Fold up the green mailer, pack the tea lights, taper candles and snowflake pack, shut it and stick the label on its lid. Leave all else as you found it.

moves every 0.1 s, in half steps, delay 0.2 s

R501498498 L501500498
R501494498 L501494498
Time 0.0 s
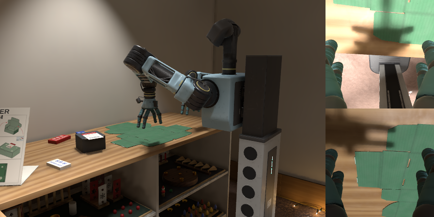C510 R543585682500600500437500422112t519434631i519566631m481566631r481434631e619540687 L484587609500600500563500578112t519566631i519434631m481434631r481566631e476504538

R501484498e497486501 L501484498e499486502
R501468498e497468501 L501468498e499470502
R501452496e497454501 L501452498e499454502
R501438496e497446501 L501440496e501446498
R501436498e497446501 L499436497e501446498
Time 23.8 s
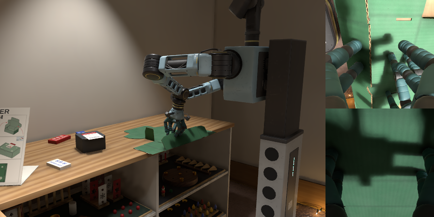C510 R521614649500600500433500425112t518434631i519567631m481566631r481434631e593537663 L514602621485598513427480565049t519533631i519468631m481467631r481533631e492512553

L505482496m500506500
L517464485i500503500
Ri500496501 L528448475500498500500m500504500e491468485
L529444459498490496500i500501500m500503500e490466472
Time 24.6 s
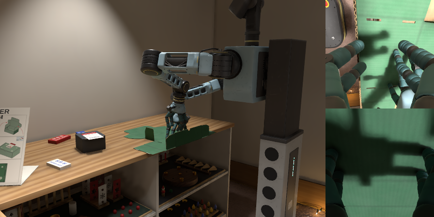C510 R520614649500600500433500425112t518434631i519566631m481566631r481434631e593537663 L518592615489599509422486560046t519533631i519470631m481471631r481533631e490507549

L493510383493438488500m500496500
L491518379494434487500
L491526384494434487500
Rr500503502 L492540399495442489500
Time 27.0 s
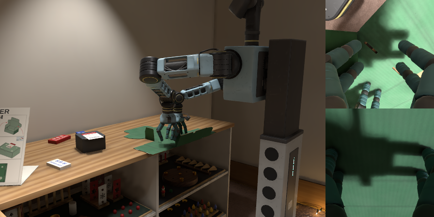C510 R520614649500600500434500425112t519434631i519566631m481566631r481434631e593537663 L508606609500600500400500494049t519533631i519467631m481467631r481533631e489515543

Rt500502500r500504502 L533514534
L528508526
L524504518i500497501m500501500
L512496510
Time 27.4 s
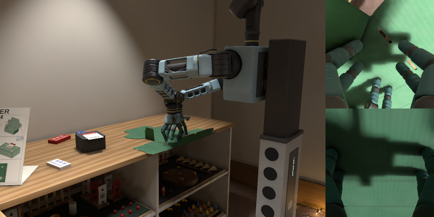C510 R520614649500600500434500425112t519434631i519566631m481566631r481434631e593537663 L513608615500600500400500494048t519533631i519469631m481467631r481533631e491517551

Ri500496502 L499488504
Rm500499500 L487470501i500497500
L478454500
R507510497t499501501 L474436500
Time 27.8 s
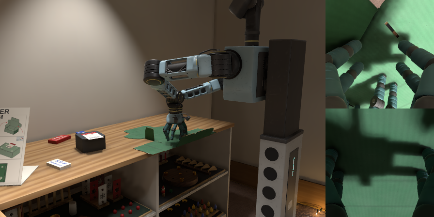C510 R521614649500600500434500425112t519434631i519566631m481566631r481434631e593537663 L516608617500600500400500494049t519533631i519467631m481467631r481533631e492518553

R508510496 L476426501
R509510494r500504501 L481428500
R510510492 L487436498i500501500
R510510492 L491458499e496476495
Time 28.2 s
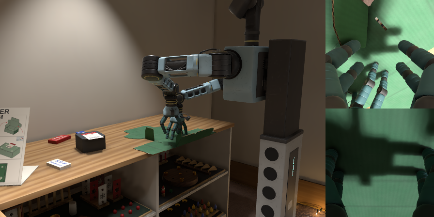C510 R521614649500600500434500425112t518434631i519566631m481566631r481434631e593537663 L511596617500600501400500494051t519533631i519466631m481467631r481533631e490513550

Rt501501500
R508510496 L500494500
Ri500495501
Rm500498501
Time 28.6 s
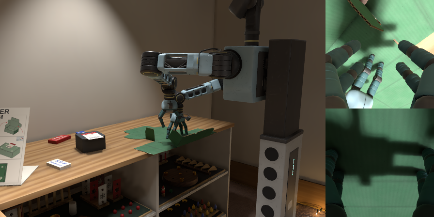C510 R521614648500600500434500425112t518434631i519566631m481566631r481435631e593537663 L509590617500600500400500494050t519533631i519466631m481467631r481533631e490509548

Rt501501501
Rr500503501
Rt502502501i500496502
L503498499
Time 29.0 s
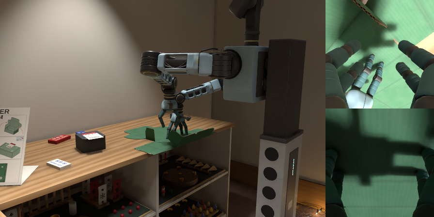C510 R521614648500600500434500425112t518433631i519566631m481566631r481434631e594537664 L509590617500600500400500494050t519533631i519466631m481467631r481533631e490509548

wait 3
R508494498t501506500i500493501m500494501r500507501 L504502501500494500500
R513478499500498500500t500512500i500487500m500488500r500513500 L506502502500488500500
R524460504500494500500t500512500m500488500 L512504503500480500500
R538442511500488500500t499511499i500490499m500490499r500510499 L517506504499472502500
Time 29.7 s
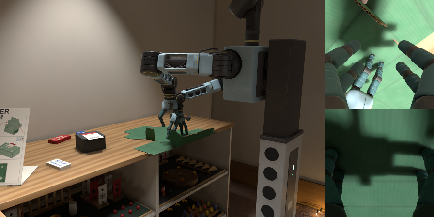C510 R522613648500600500434500425112t519435631i519565631m481565631r481435631e594537664 L509590617500600500400500493050t519533631i519466631m481467631r481533631e490509548

R563432517500482500500t500511499i500490499m500490499r500510499 L524508504499462502500
R584430522500474500500t500512500i500489500m500489500r500511500 L527510506500454500500
R604436523498466499500t500513500i500488500m500488500r500512500 L529512507500450500500
R617446519499460497500t500512500i500488500m500488500r500512500 L528512509500448500500
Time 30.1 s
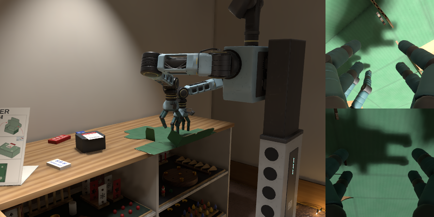C510 R527605650500600500439500421083t519451631i519550631m481551631r481450631e600534670 L512591618500600500403500478050t519533631i519466631m481467631r481533631e490509550

R627462512499456497500t500505500i500489500m500489500r500510500 L529512507500448500500e509506523
R633478502499452497500t500504500i500495500m500495500r500505500 L527514506500450500500
R639492493499450497500t500501500i500499500m500499500r500501500 L524518507502454501500
R640504487499448497500t500510499i500488498m500488498r500513498 L521526504502462501500
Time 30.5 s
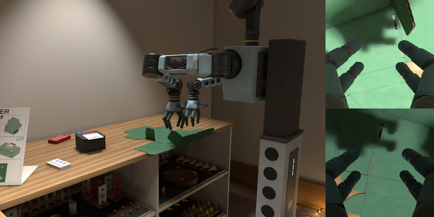C510 R546595654499600501458500409056t519465631i519537631m481538631r481463631e618528680 L516593620500600499414500449050t519533631i519466631m481467631r481533631e491511553

R630516485499450497500t500501500i500498500m500497500r500502500 L515536503502472501500
R614528484499456497500 L510544499500480500500
R588544486499466497500 L506552499
R563554489499476497500 L503554499
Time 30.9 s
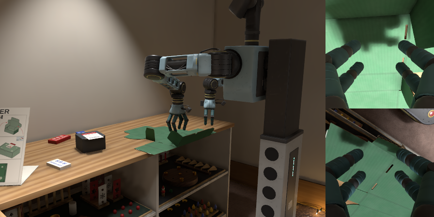C510 R570595653499600500487500401042t519471631i519529631m481530630r481471630e639525683 L520597621500600500429500429050t519533631i519466631m481467631r481533631e493513555

R538558494499486497500 L501550498
R519556496e498512499 L499542497
R507538497 L499526497e504510508
L499512497
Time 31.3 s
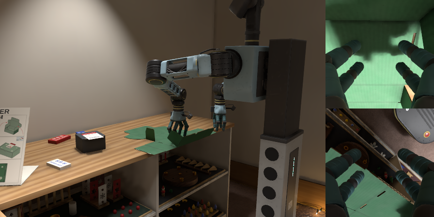C510 R582602651500600500503500400049t519467631i519532631m481532631r481468631e649525681 L521605621500600499433499426050t519533631i519466631m481467631r481533631e494519557

hold
hold
hold
hold
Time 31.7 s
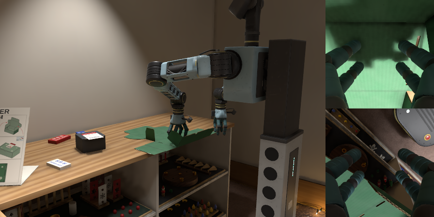C510 R583609651500600500505500400049t519467631i519533631m481532631r481467631e648527681 L521610621500600500433500426050t519533631i519466631m481467631r481533631e495520558

L499500497
R498500499
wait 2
R499498497
hold
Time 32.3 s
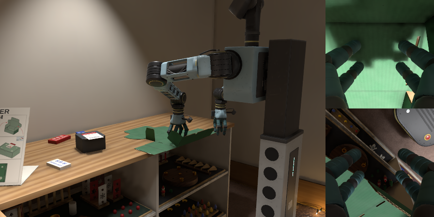C510 R583609651500600500505500400049t519467631i519533631m481532631r481467631e648527681 L521610621500600500433500426050t519533631i519466631m481467631r481533631e495520558

L499498497
R496504502 L499502497
R486512510 L499508497
R477516521 L499516497
R469516532 L501520498
R463508538 L501518498
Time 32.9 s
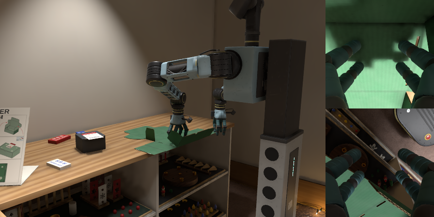C510 R582609652500600500505500400049t519467631i519533631m481532631r481467631e647527681 L521610621500600500433500426050t519533631i519466631m481467631r481533631e495520558

R461496541 L501514498
R457484539 L499510497500498500500m500499500
R452476536
R445472529
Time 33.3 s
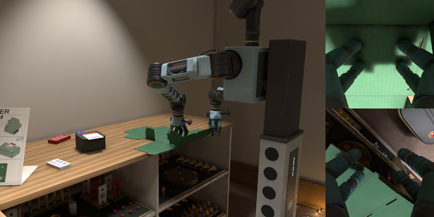C510 R576611658501600500505500400049t519467631i519533631m481533631r481467631e643528682 L521613621500600500433500426050t519533631i519467631m481468631r481534631e495522559

R441470516
R437472501
R435476486 L501510496r500499500
R437484473
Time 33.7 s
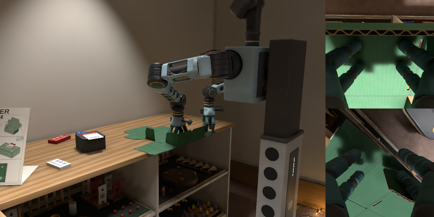C510 R567607663501600500505500400049t519467631i519533631m481533631r481467631e637527682 L521613621500600500433500426050t519533631i519467631m481468631r481534631e495522559

R442492461
R449500454m500501500e442508490
R454508453e446510488 Lm500498501
R459514456e449512486
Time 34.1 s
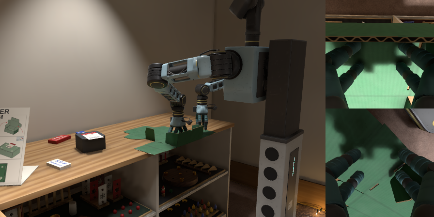C510 R557604661501600500505500400049t519467631i519533631m481532631r481467631e626529681 L521613621500600500433500425050t519533631i519467631m481467631r481533631e495522559

R459518461
R463520466 Lt500501500
R467516466m500501500 Li500501500
R473512468
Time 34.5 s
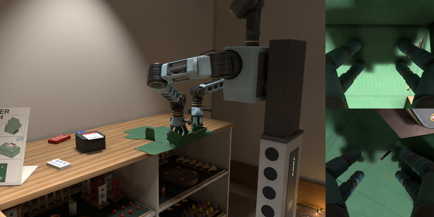C510 R549606652501600500505500400049t519467631i519533631m481532631r481467631e617531679 L521613621500600500433500425050t519533631i519467631m481467631r481533631e495522558

R479508470i500502500 Lm500498501
R487502480
R493492493i500503500
R496478507 Li500501501r500499501
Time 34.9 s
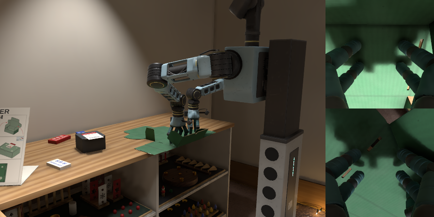C510 R543608647501600500505500400048t519467631i519531631m481533631r481467631e611533676 L521613621500600500433500425050t519533631i519467631m481467631r481533631e495522558

R497460519i500503500
R497444527499500502500
R497430529
R499430535495506504500 Lr500499500
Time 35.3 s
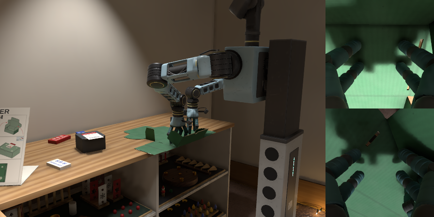C510 R542605647500600500505500400049t519467631i519533631m481533631r481467631e610532676 L521613621500600500433500425050t519533631i519467631m481467631r481533631e495522558

R499438542489514509500i500500501
R497458555480524516500i500499500
R496482567472532520500i500499500 Li500502500
R497500577466540526500
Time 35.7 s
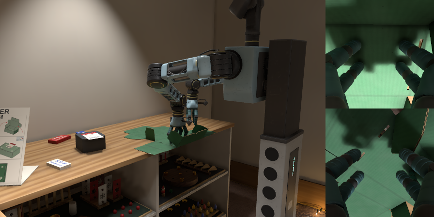C510 R542594653497600497501497400051t519467631i519534631m481533631r481467631e615527679 L521613621500600500433500425051t519534631i519467631m481467631r481533631e495522558

R497510584464546529500e572510507 Lt500499500m500497501
R495516588461548530500e563512503
R490518587460548528500
R483518584459548526500
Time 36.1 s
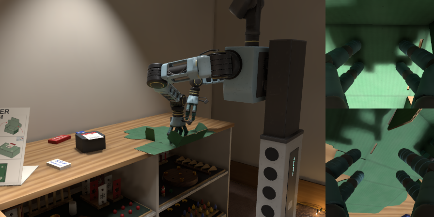C510 R540592665481596480481477405050t519467631i519533631m481533631r481467631e626528682 L521613621500600501433500425051t519534631i519467631m481467631r481533631e495522558

R477520578457546522500 Lm500497500
R474520569458542516500 Li500502499r500498500
R473518556463536512500
R476512539473526508500
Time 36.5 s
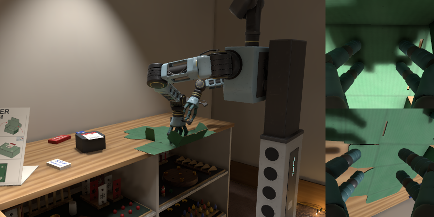C510 R537595680460585465461450422050t519467631i519533631m481533631r481467631e632532681 L521613621500600501433501425050t519533631i519467631m481467631r481533631e495522558

Lt500499500
Li500500501m500497501
R500500500500502500500 Li500499500
hold
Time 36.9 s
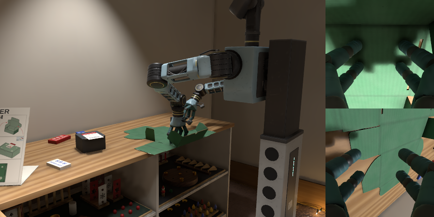C510 R533597688449575458453435441050t519467631i519533631m481533631r481467631e628536679 L521613621500600500433500425049t519533631i519468630m481467631r481533631e495522558

Li500498500
R498504499 L502510497503500502500
R497508498500498500500 L505510496509500508500
R494512498 L503512495513500516500i500500501r500499501
R494512498 L504512493519500522500
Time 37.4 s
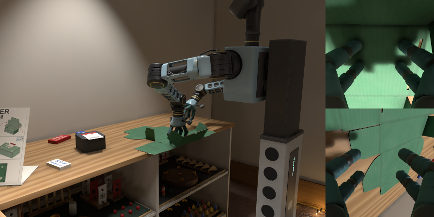C510 R533597688448575459452435441050t519467631i519533631m481533631r481467631e628536679 L521613621499600501433500425050t519533631i519467631m481467631r481533631e495522558

R496512499 L504512493521500523500
R497514498 L503512495520500520500
R497520498 L502512497514500514500
R496528495 L502510497508500510500
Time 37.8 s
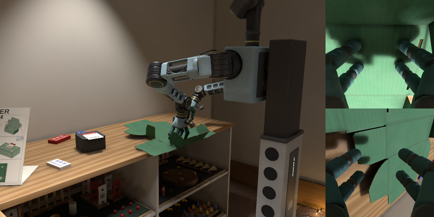C510 R532599688449575458453434441050t519467631i519533631m481533631r481467631e626537678 L521613621487599511433500425049t519533631i519467631m481467631r481533631e494521557

R494534491 L501510498504500505500t500501500
R490534486 Lr500499500
R483526482 Lm500498500
R481510478 Li500499500
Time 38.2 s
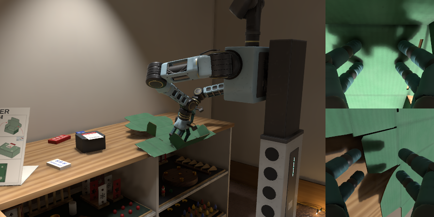C510 R531604688449575458453434441050t519467631i519533631m481533631r481467631e624539677 L521614620480596518433500425049t519533631i519467631m481466631r481533632e494521557

R481494478501500498500 Lm500499500
R482476481504500498500
R480462482508500496500e497474512
R479454481513500492500 L498508499497500498500r500499500
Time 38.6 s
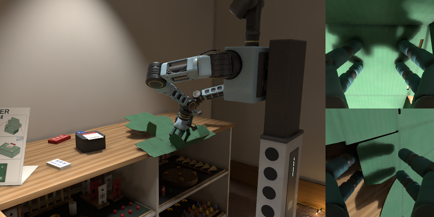C510 R528607684449575458453435441050t519467631i519533631m481533631r481467631e622541676 L521614620480596519433500425049t519533631i519467631m481466631r481533631e494521557

R476456475517502485500 L498508499494500494500
R469462467523502479500 L497508501491500489500e503496507
R462474460527502477500 L496508499486500486500i500498501
R456488454529502474500 L494508501482500481500r500499500
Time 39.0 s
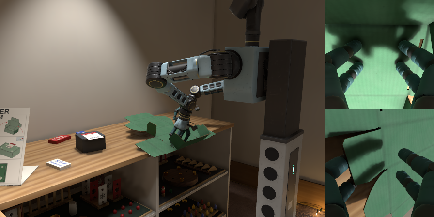C510 R525600681452580463450441437051t519466631i519533631m481533631r481467631e621536678 L521614620481597517433500425049t519533631i519468631m481466631r481533631e494521557

R453502452529504474500 L494508501480500480500
R454512450528504475500t499502500 L496508502480500480500m500500501r500499500
R455520451525502480500 L497508501485500483500
R459524454520502484500 L498508499489500488500
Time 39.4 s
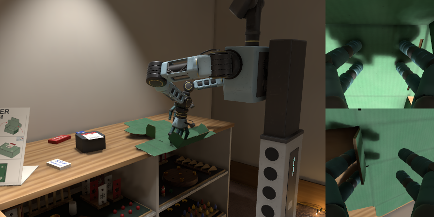C510 R518597674465591479441461429051t519466631i519533631m481533631r481466631e612531677 L521613621491599508433500425050t519533631i519467631m481466631r481533631e495520558

R464530457514500490500t500502500 L499510497493500493500
R468534462509500494500 L501510498r500499500
R473536468505500496500t501502500
R479534474t501502500 Lm500501500
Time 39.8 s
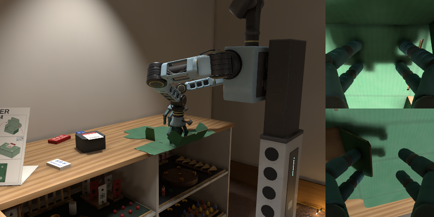C510 R511602667474596491437477426051t518466631i519533631m481533631r481467631e600530671 L521613621500600501433501426050t519533631i519467631m481466631r481533631e495521558

R486526481
R494512491501500498500
R503494502504502498500 Lt500499500i500498500
R513478513506502494500 Lt500499501
